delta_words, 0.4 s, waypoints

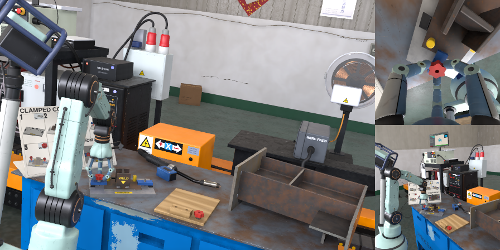R -277 664 1501, 0 100 0, 20 0 -98, 30, tips 0 -24 146, 19 11 146, -21 11 146. Base. Camera 1624, 3 26 96, 99 -13 0

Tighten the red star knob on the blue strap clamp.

R right 0 ccw 6 open 12t500492500i507504500m493504500 B500500500
